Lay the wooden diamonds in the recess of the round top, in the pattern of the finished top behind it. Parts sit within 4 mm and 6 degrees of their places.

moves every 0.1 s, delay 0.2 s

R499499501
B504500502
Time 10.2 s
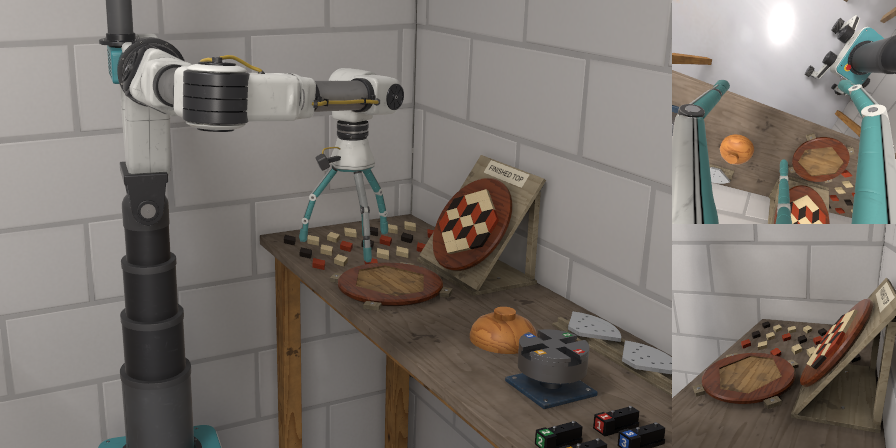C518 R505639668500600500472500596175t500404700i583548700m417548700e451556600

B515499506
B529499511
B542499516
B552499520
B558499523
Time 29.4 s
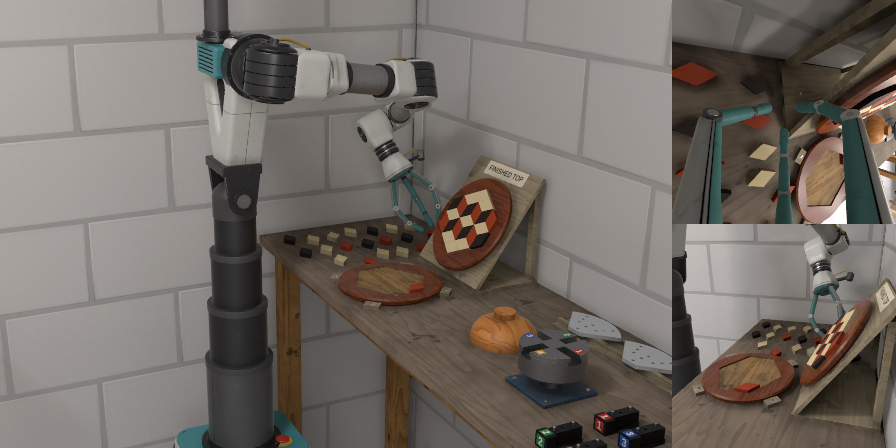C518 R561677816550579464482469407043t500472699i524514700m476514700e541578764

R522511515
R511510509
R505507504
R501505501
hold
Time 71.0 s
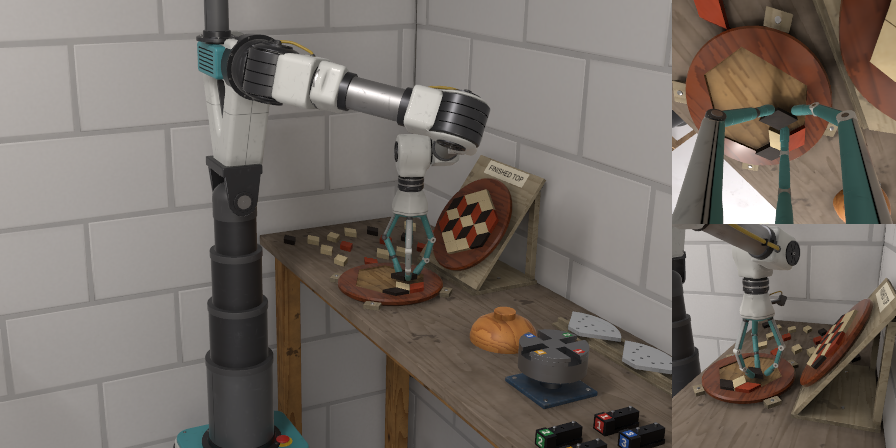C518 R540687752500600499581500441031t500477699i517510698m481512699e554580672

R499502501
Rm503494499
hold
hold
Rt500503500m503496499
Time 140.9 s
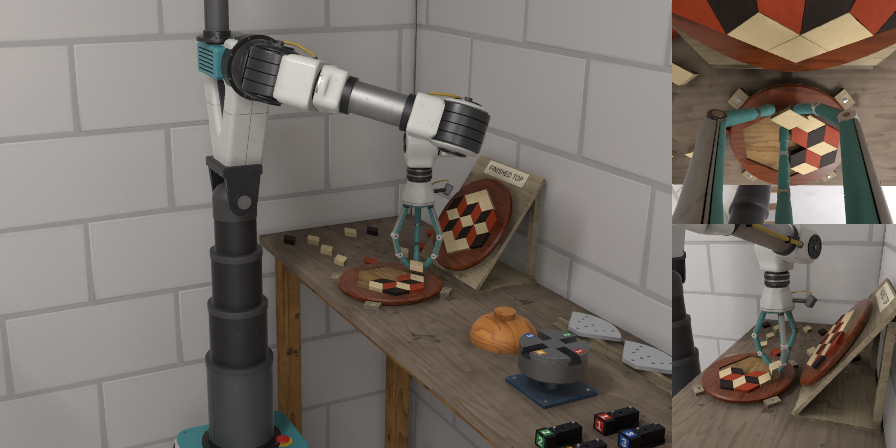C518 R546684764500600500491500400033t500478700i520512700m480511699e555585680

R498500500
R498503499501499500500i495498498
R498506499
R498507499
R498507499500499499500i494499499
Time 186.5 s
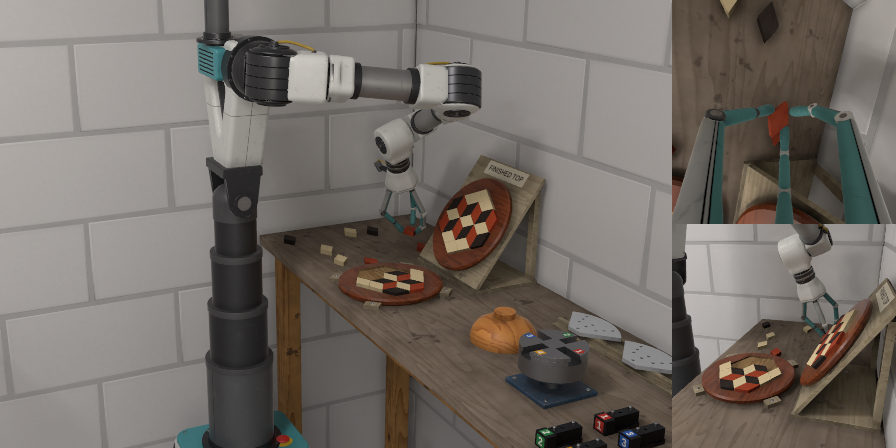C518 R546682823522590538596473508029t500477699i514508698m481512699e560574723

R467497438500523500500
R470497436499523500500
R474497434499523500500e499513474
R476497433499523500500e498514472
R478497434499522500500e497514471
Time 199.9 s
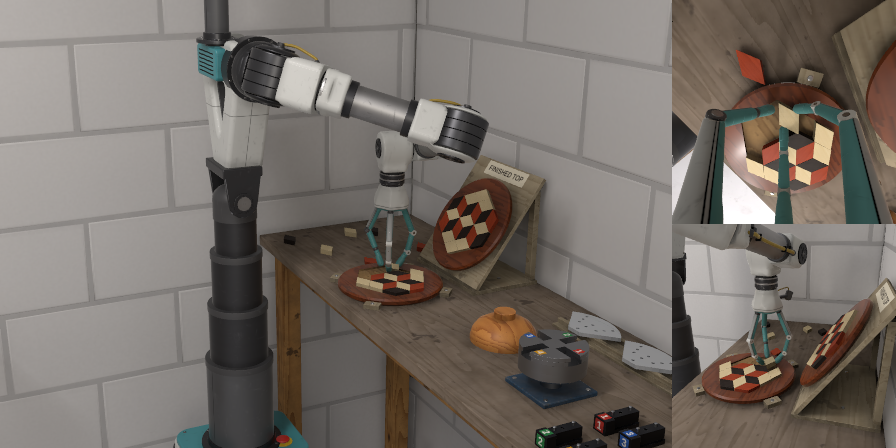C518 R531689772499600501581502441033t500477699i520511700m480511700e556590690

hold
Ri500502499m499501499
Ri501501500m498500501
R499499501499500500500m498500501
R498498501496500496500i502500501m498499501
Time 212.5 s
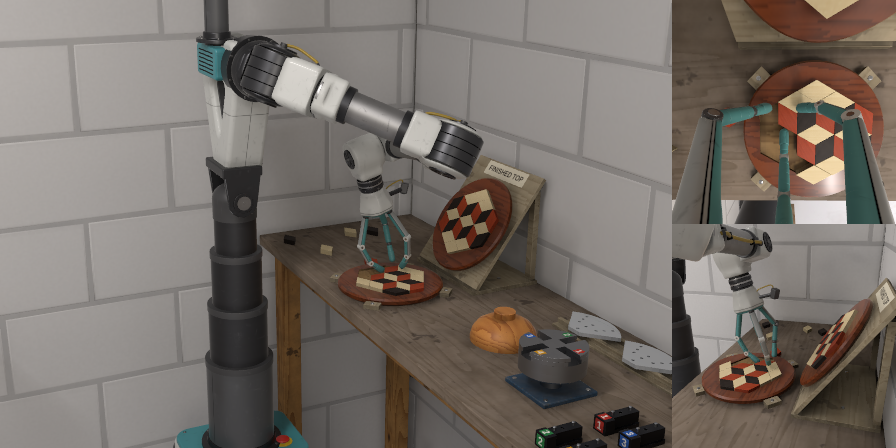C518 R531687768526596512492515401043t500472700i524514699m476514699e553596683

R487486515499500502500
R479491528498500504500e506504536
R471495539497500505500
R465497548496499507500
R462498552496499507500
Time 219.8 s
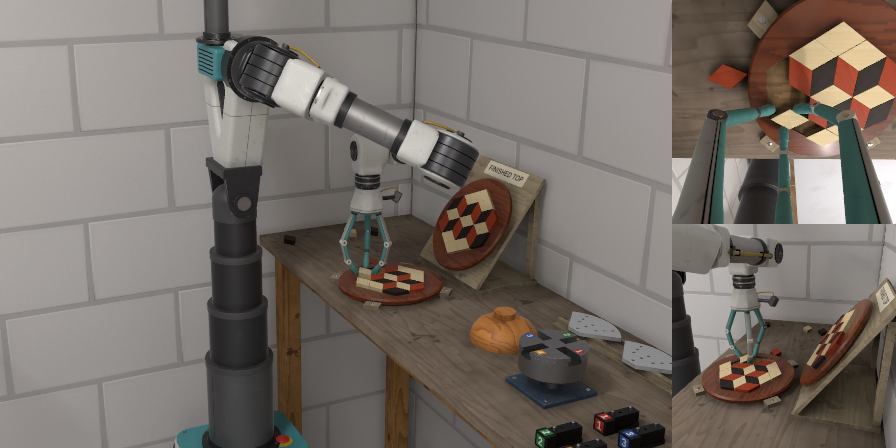C518 R516689765499600500491500400032t500478700i520511700m480511700e551602685

Rm507500498
Rt500495500i498502499m502502499
Rt500494500i499502498m501503499
Ri500502498m500503499
Ri500501499m500502499
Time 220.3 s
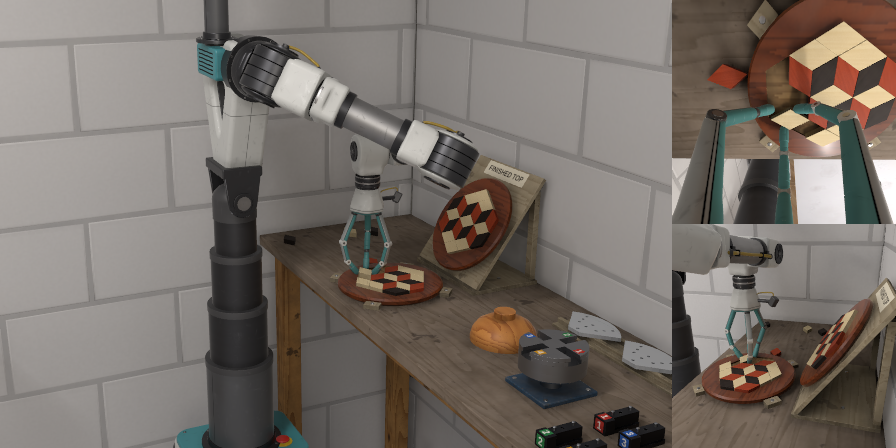C518 R516689765499600500491500400036t500475700i521513700m480512699e551602685

Ri501501500m500501500
R499499501t500497500m499501500
R499498501495500500500i502500501
R500497501488500501500i502500501m498499501
R501496499481500501500
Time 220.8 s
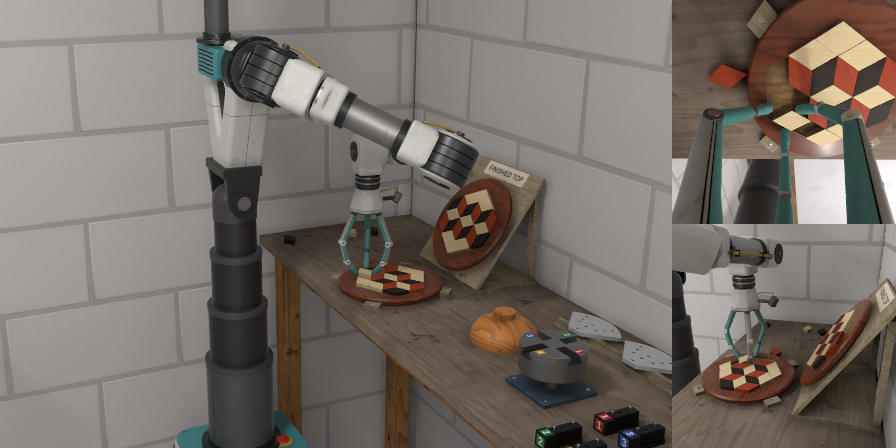C518 R516689765499600500491500400040t500473699i522514698m478515699e551602685

R502495495477500501500i501500500
R500496490479500501500t500501500
R497496485
R496498483t500501500
R495498482
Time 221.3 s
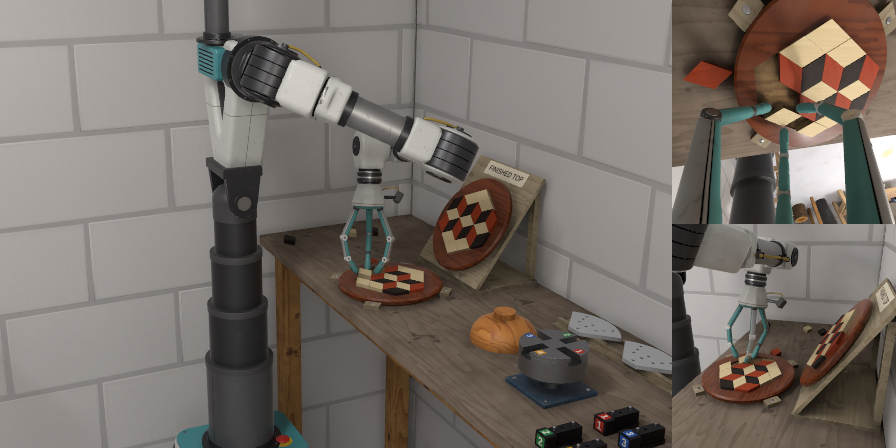C518 R516688762498597475491475404043t500471699i524514699m476514700e553603699

R495499484499500500500
R496499487
R496499491
hold
hold
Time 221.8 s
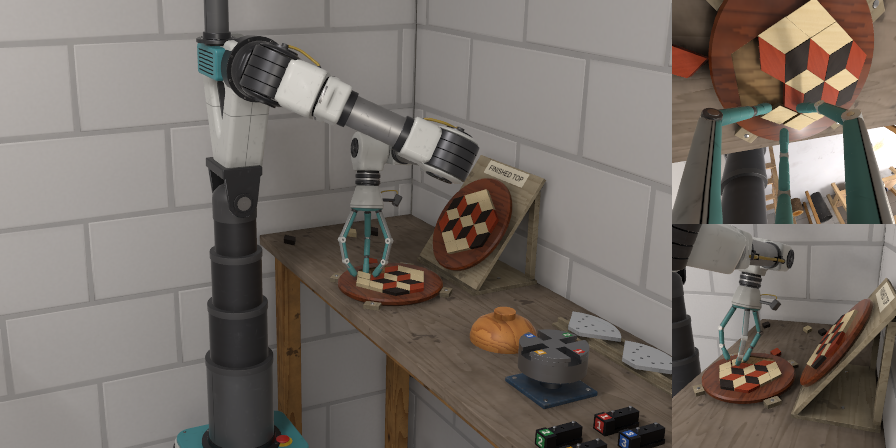C518 R515687755497596472491472404043t500472699i524514699m476514700e553602696

hold
hold
R500498502
R501496503
R501491503e503492500
R501486504
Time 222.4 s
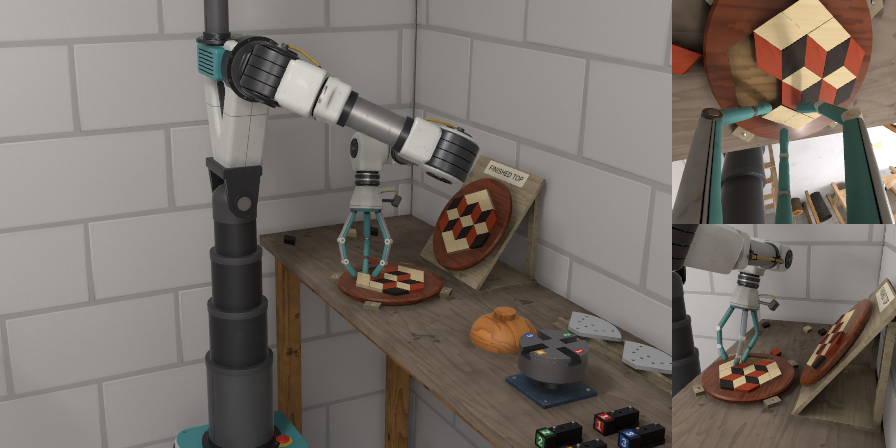C518 R515687754497596472491472404043t500472699i524514699m476514700e553602695

R500485511501500500500
R501487522
R502491538503500500500
R503494552504500500500
R504497562505500499500
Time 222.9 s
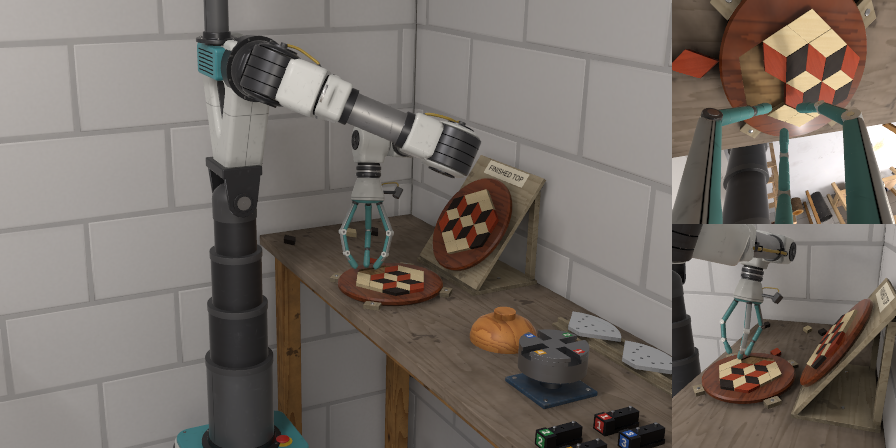C518 R516683759497596473491473404043t500472699i524514699m476514700e554600698

R505498567505499499500
R505499569506499499500
R505499570506499499500
R504499570507500499500
R504499571507500499500
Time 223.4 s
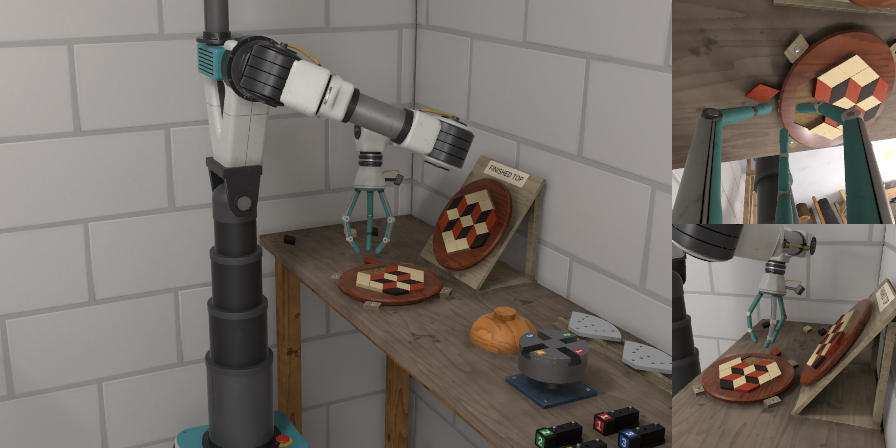C518 R518682784498598479491479403043t500472699i524514699m476514700e554601716

R505499571507500499500
R505499571507499499500
R505499570507499499500
R505498570506499499500
R505498570506499499500
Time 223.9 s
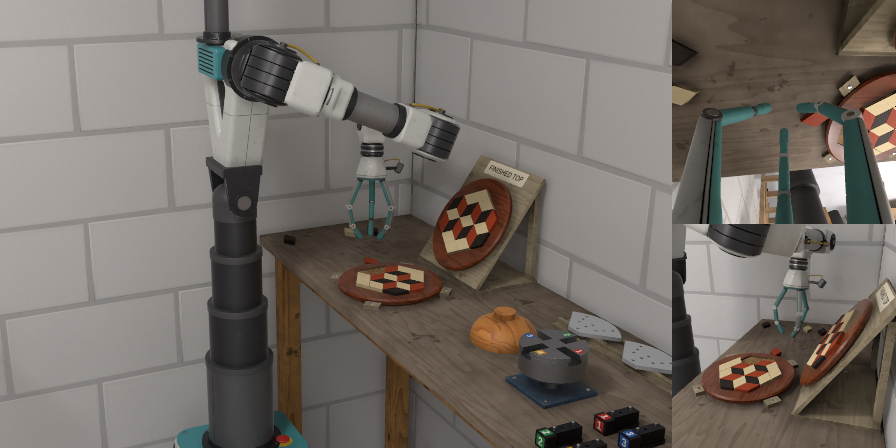C518 R520682813498599487492487401043t500472699i524514699m476514700e549601736

R505499570506500499500
R504499569507500499500
R504499565507500499500
R503500557506499499500
R503503546505499499500
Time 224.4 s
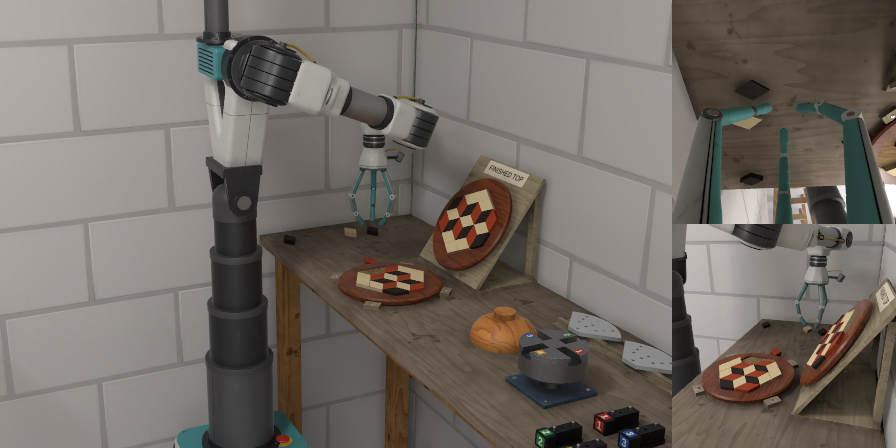C518 R523682842499600495492495400043t500472699i524514699m476514700e540599756

R502506530
R501508517
hold
R499504502501500499500
R499502500
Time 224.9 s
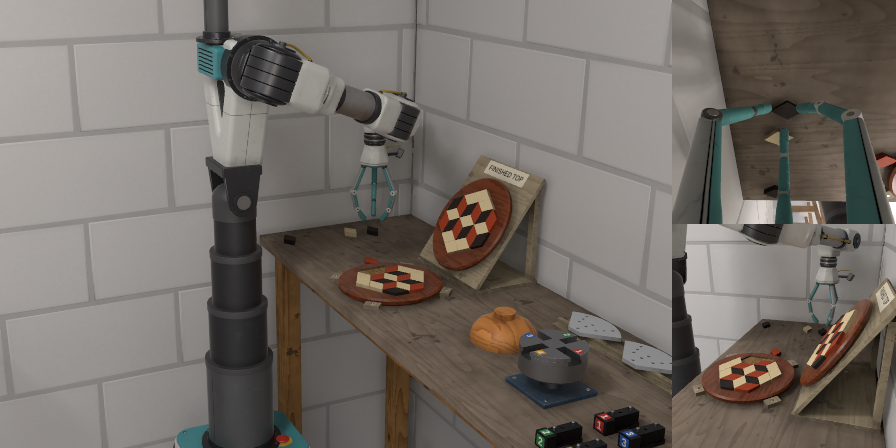C518 R524684857499600499493499400043t500472699i524514699m476514700e530598769

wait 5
R499499499
hold
hold
R499499499
hold
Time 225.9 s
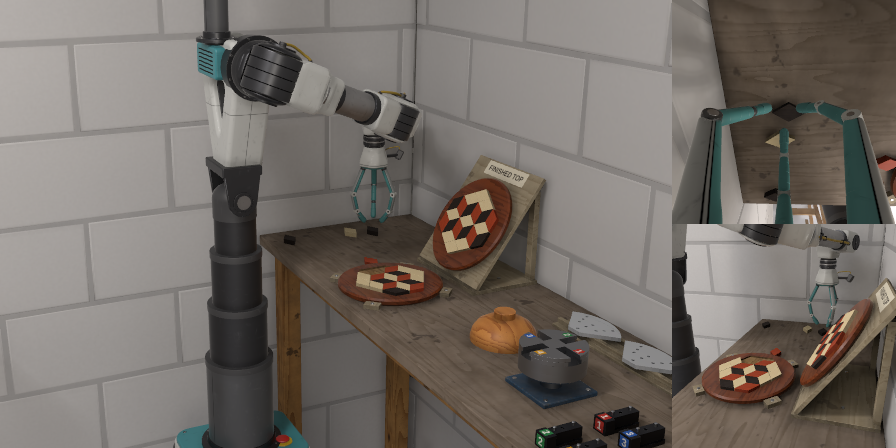C518 R524685857500600500493500400043t500472699i524514699m476514700e530598769

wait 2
R498509501
R498518502
R498522501
R499518501
R499511500
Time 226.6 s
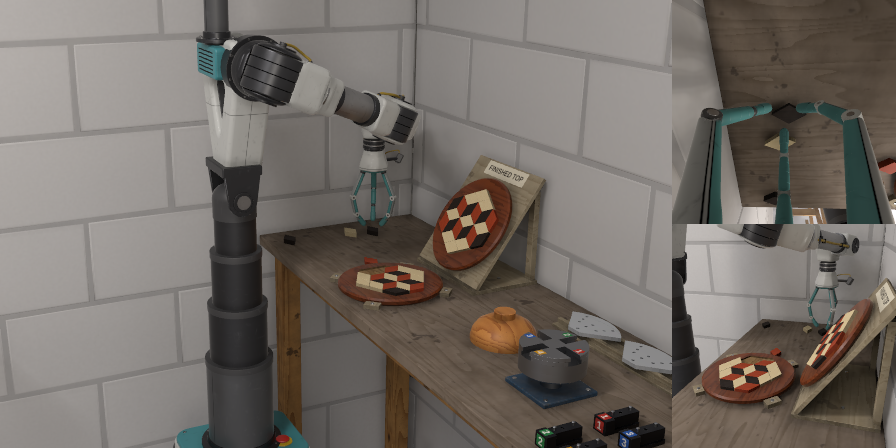C518 R524689857500600500493500400043t500472699i524514699m476514700e529599769

R498505500
hold
hold
hold
Rt500503500i498499500m503498500
Rt500505500i496497500m504497500
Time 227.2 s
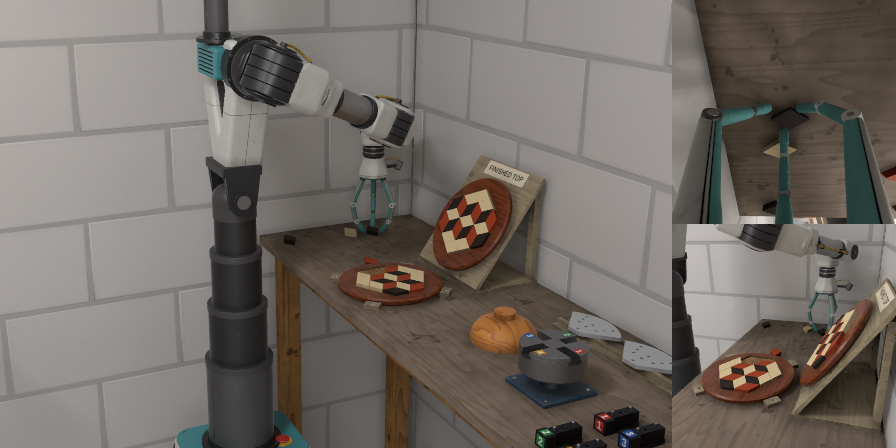C518 R524693857500600500493500400043t500472699i524514699m476514700e527601770

Rt500505500
Rt500502500m503498499
R499498500t500503499i496498499m506497498
R499492500t500501500i498500500m501500500
R499485500i498500500
R499476497500498500500i497500500
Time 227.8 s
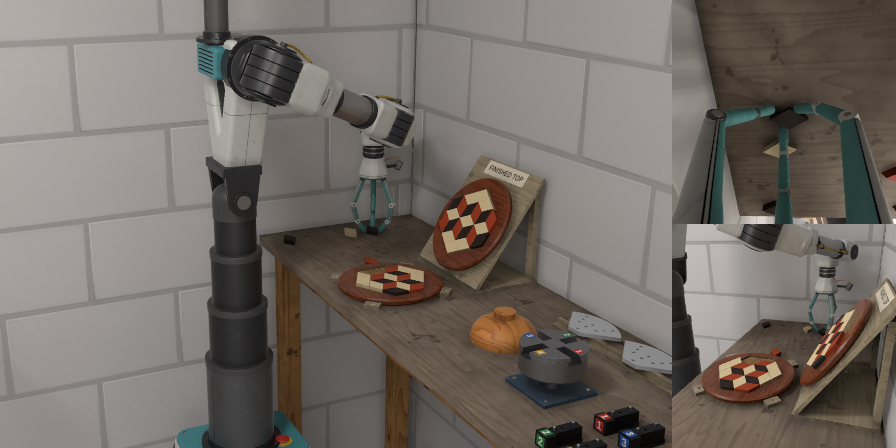C518 R524693857500600500493500400033t500478699i521512699m480511699e527601770

R499472492499496501500t500499500
R498475475499491502500i497499500m502501500
R497482458498487503500
R496490443498483504500
R496494436498480505500i497499499m503500499e533508447
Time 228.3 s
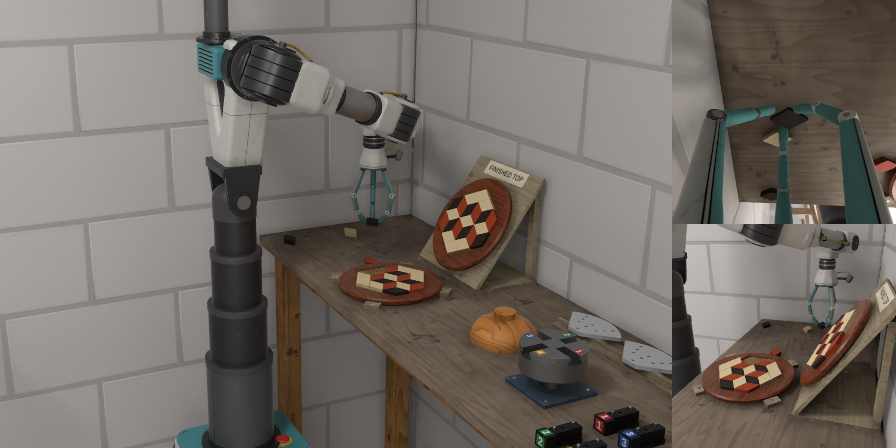C518 R524685855499600500497500400034t500477699i521512700m479511700e532598767

R495496433497479505500
R495498432497479505500m504499499
R495498432497479505500m504499499
R494498433497479505500i497500499
R494498433497479505500
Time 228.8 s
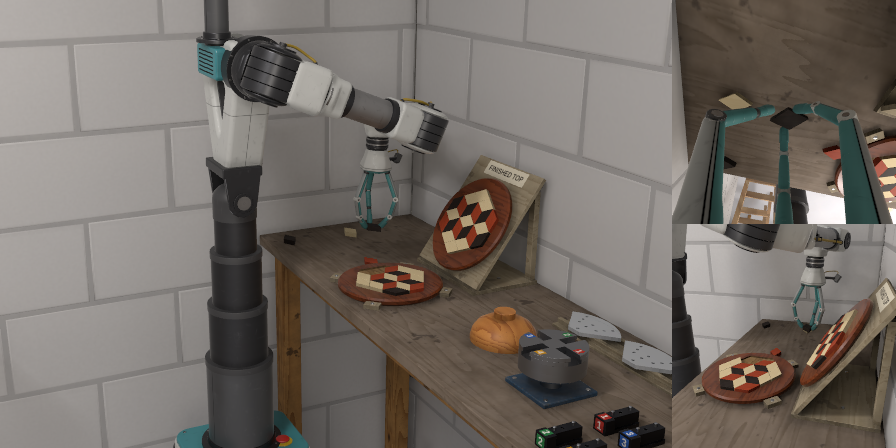C518 R522682830495600497524498403034t500477699i520511700m479512700e545600746

R494498433497479505500i496500499m504499499
R494498433497479505500
R495498433497479505500m505499498
R494498434497479505500
R494498434497479505500m505499499
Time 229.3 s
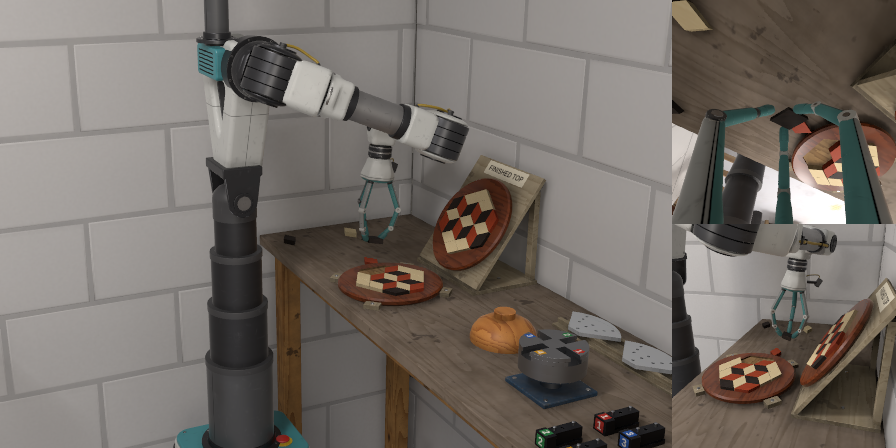C518 R520682803490599491551498414034t500477699i520511700m479512700e553600724

R494498436497480505500
R495498438497481504500i495499499
R495499447497483504500
R496501457497486503500
R496504472498491502500
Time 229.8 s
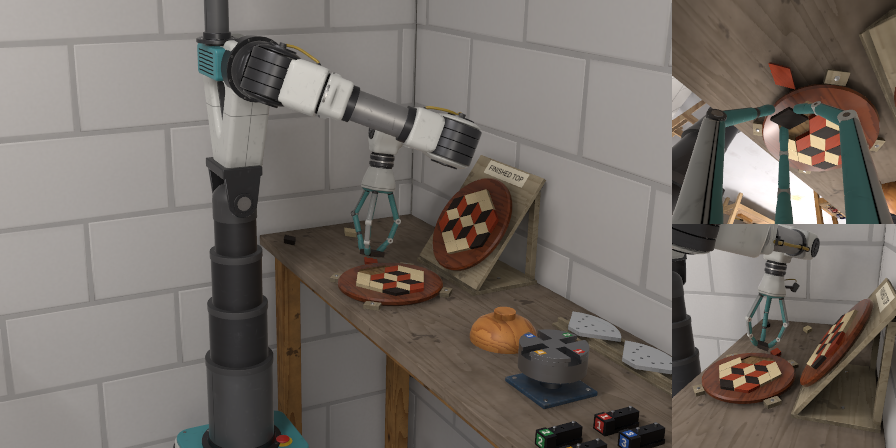C518 R519681778487598486571499430033t500477699i520512700m480512699e556597703

R498506484m505499499
R498506493
R499505498i494499499
Rm506499499
hold
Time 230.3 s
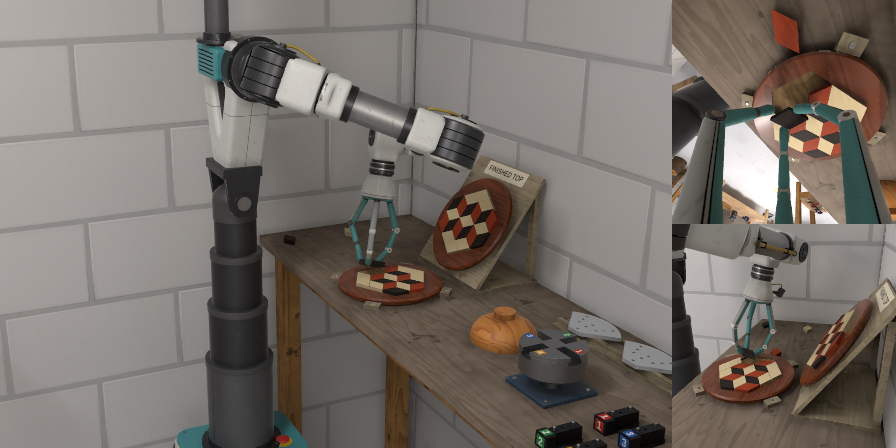C518 R518683763487597481581500442033t500477699i520511700m480512699e555596695

hold
Rm506498499
hold
hold
hold
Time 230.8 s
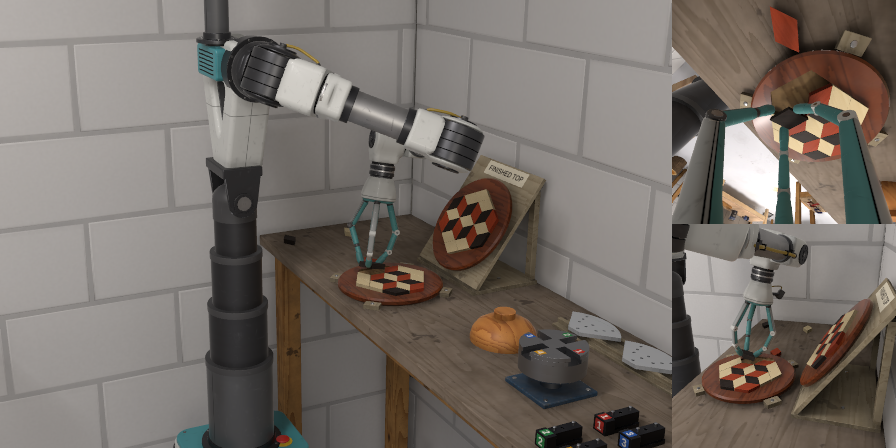C518 R518684763487597481581500442033t500477699i520511700m480511700e555597695

Ri493499499m506499499
R498499501
hold
Rm506500498
Ri493499498m507500498
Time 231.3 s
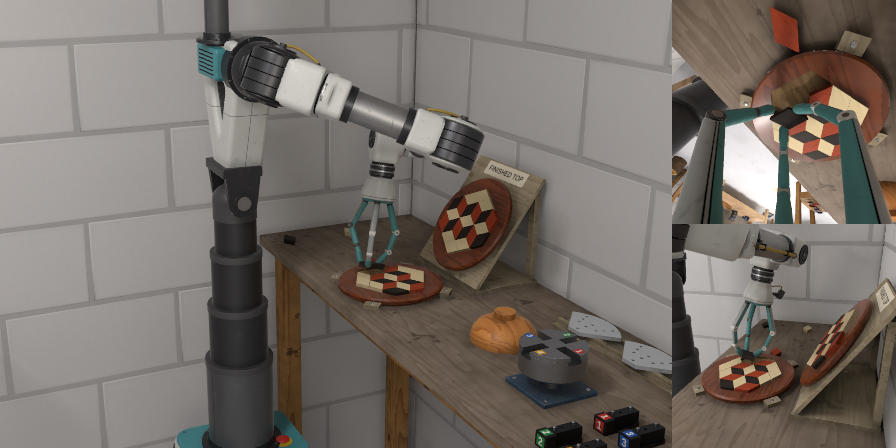C518 R518684763487597481581500442033t500477699i520511700m480511700e555597695

hold
R499499501
hold
R499500501
R499501500500501501500
R499505500500502501500
R499508499
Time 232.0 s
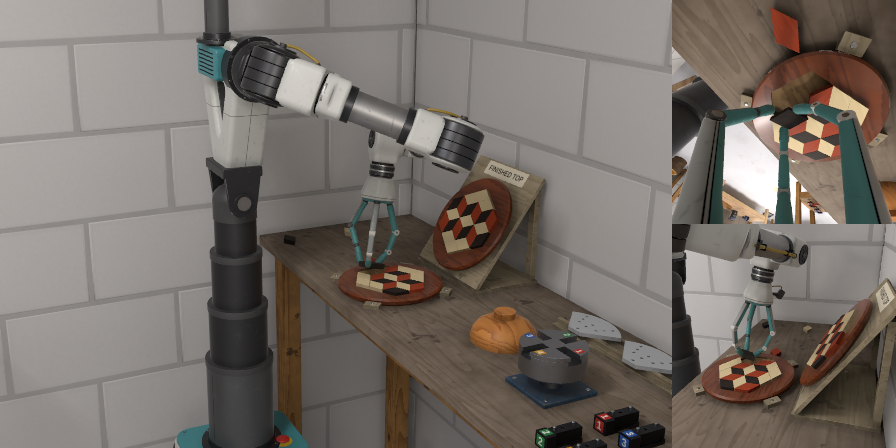C518 R518684763487597481581500442033t500477699i520511700m480511700e555597695

R499509499
R499508499
R499506499
R499504499m508499498
R499503499
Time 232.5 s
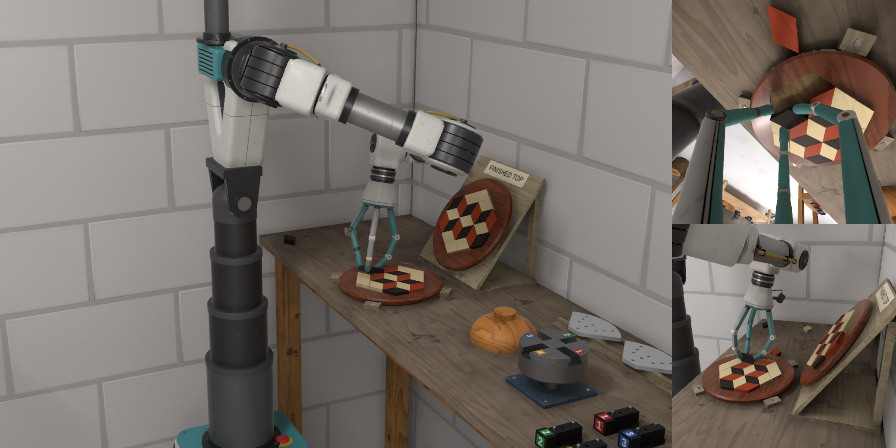C518 R518687763485597481580501440033t500477699i520511700m480511700e555598694

Ri493499498
hold
hold
Rt500497500i495501498m505501498
Rt500495500i498503498m502503498
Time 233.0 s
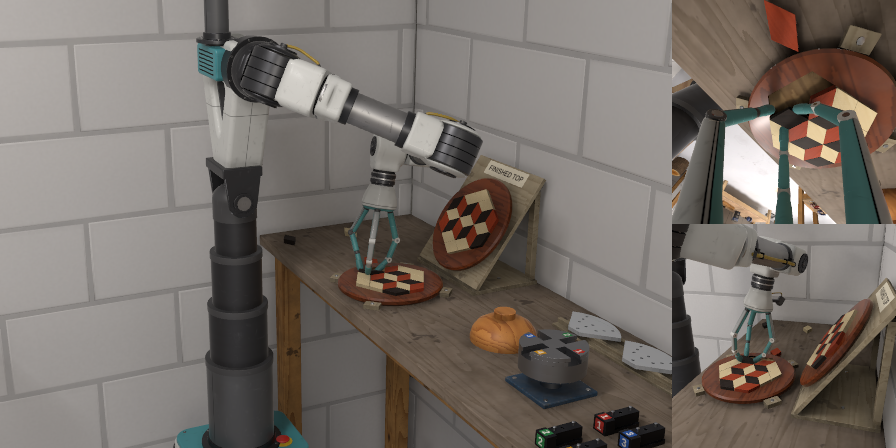C518 R518688763485597481580501440033t500477699i520511700m480511699e554599694

Ri499503498m501503498
Ri499503499m501503499
Ri500502500m501502500
R498498499i501502500m501501500
R497497497m500501500
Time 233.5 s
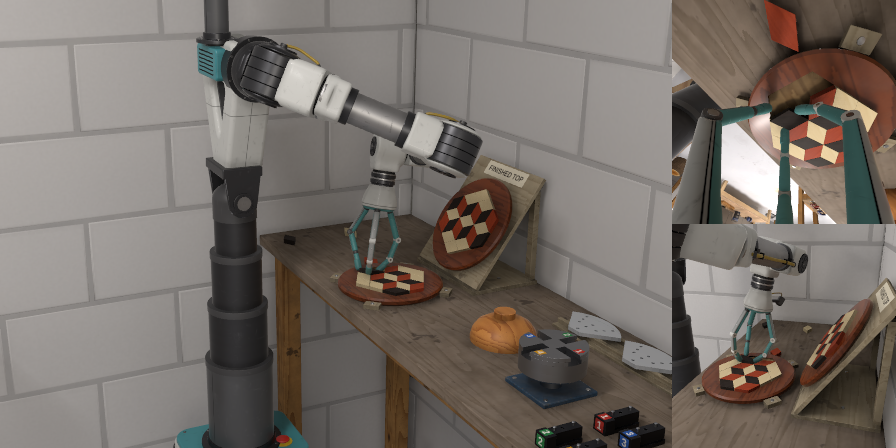C518 R518688763485597481580501440039t500472699i521514698m479514698e554599694

R496497496i501501501m500500501
Ri501500501m498499501
Ri502499501m497499501
hold
Ri500499500
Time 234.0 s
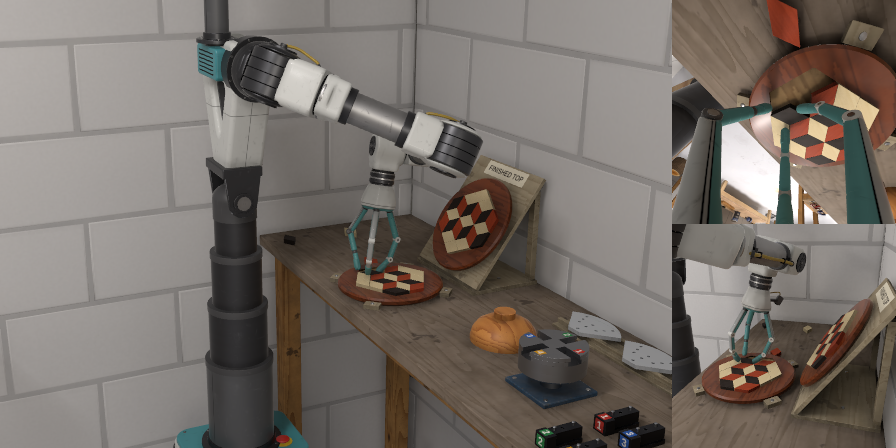C518 R517688762485597482580501440042t500472699i524515699m478514699e554599693

Ri500499500
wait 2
R500498502
R501496503
R501490504
R500486505
R498484511500502499500
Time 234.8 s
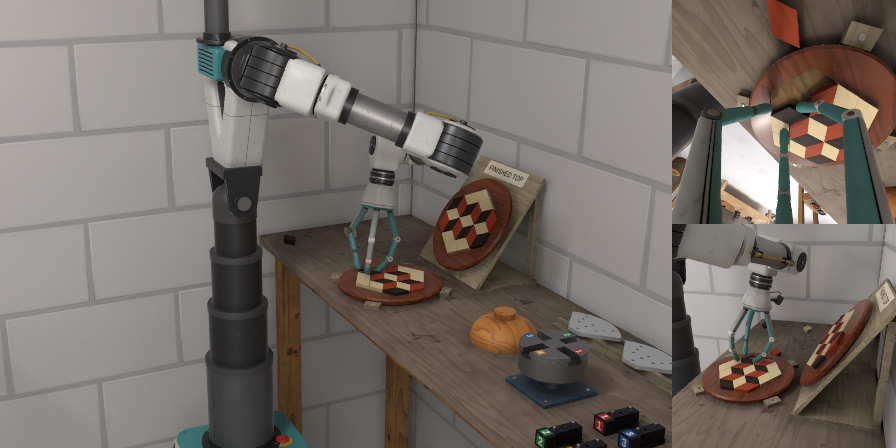C518 R517687762485597481580501440043t500472699i525514699m476514699e554598693

R497485520500505498500
R495489536501510497500
R494493551502515496500
R492497563502518496500
R491499569502519495500
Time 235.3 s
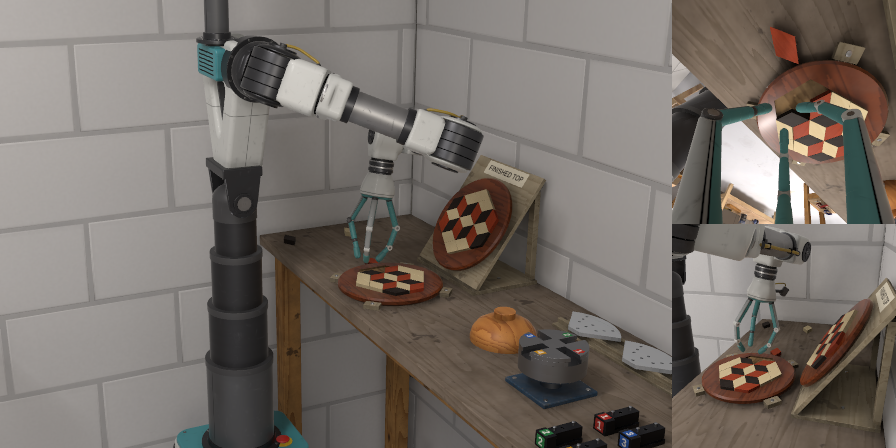C518 R517682768486597482577500437043t500472699i525514699m476514699e555597698

R490499572503520495500
R490499572503521494500
R490499572503521495500
R490499572503521495500
R490499573503520494500
